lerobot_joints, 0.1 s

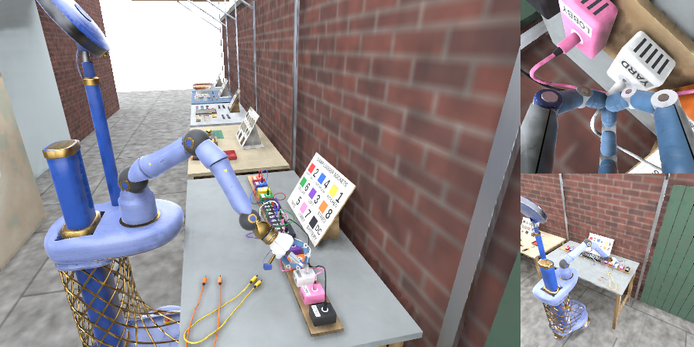R joints 24 54 -17 91 -46 -23 -66, 654 -381 922, 72 -32 -62, 14 94 -32, 0, tips 0 -8 133, 5 3 130, -7 7 134. Torso joints 577. Base. Camera 344 -1199 1618, 17 91 -38, 98 -19 -2
{"j1.pos": 24.4, "j2.pos": 53.6, "j3.pos": -16.7, "j4.pos": 90.7, "j5.pos": -46.0, "j6.pos": -23.1, "j7.pos": -66.1, "grip.pos": 0, "thumb_x.pos": 0.0, "thumb_y.pos": -8.3, "thumb_z.pos": 133.2, "index_x.pos": 5.3, "index_y.pos": 3.4, "index_z.pos": 129.9, "middle_x.pos": -7.2, "middle_y.pos": 6.7, "middle_z.pos": 133.8, "t1.pos": 576.6, "forward.pos": 0.0, "left.pos": 0.0, "turn_left.pos": 0.0}

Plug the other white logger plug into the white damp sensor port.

{"j1.pos": 24.2, "j2.pos": 55.0, "j3.pos": -16.9, "j4.pos": 90.0, "j5.pos": -45.3, "j6.pos": -23.4, "j7.pos": -66.4, "grip.pos": 1, "thumb_x.pos": 0.0, "thumb_y.pos": 5.8, "thumb_z.pos": 122.3, "index_x.pos": -7.7, "index_y.pos": -4.6, "index_z.pos": 118.0, "middle_x.pos": 10.8, "middle_y.pos": -6.3, "middle_z.pos": 115.9, "t1.pos": 576.4, "forward.pos": -0.1, "left.pos": 0.0, "turn_left.pos": 0.0}
